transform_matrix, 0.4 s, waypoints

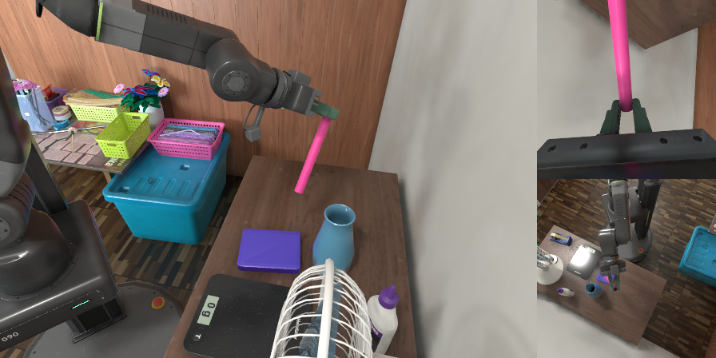R 253 617 309, 16 85 -51, -97 3 -25, 18. Camera 706 193 639, -65 41 -64, 53 85 -1
matrix: 0.196 -0.968 0.157 0.253 -0.529 0.031 0.848 0.617 -0.826 -0.249 -0.506 0.309; gripper: 0.018

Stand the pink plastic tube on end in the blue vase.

matrix: 0.038 -0.930 0.365 0.325 -0.237 0.346 0.908 0.559 -0.971 -0.121 -0.208 0.355; gripper: 0.000
